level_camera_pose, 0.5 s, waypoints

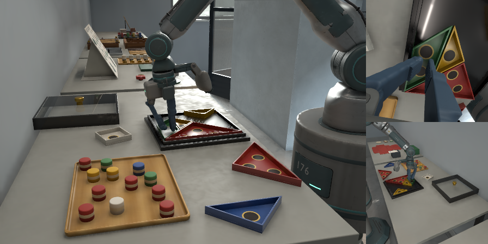R -39 362 988, 11 99 3, 96 -11 27, 12. Base. Camera 394, 0 33 94, 100 0 0
R490590497511599503596489527012 B500500500

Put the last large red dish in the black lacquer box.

R501580488510599503596490527052
